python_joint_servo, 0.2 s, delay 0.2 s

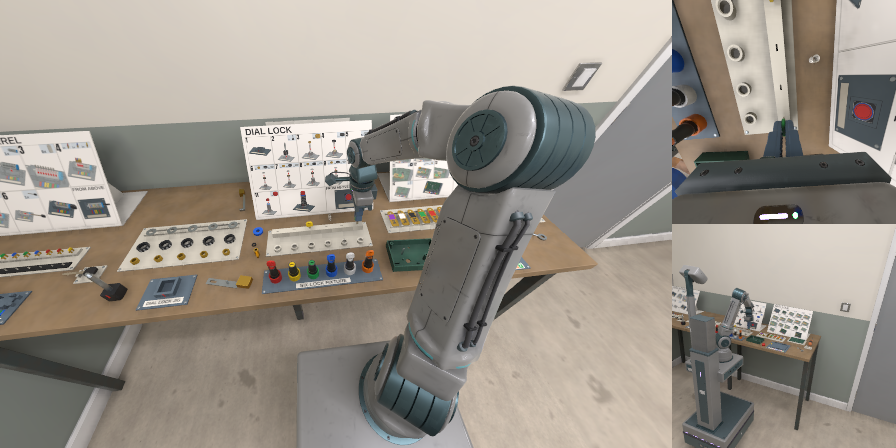R joints 35 20 44 110 -17 56 -74, 506 11 61, 1 0 -100, 100 1 1, 4. Torso joints 400. Base. Head -7 46. Camera 3 141 562, 69 -8 -72, -11 -99 0
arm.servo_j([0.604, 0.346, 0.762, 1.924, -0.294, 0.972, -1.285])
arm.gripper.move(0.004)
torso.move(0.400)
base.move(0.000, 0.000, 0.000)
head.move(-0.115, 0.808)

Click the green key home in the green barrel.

arm.servo_j([0.639, 0.221, 0.806, 1.855, -0.182, 1.129, -1.348])
arm.gripper.move(0.000)
head.move(-0.114, 0.808)
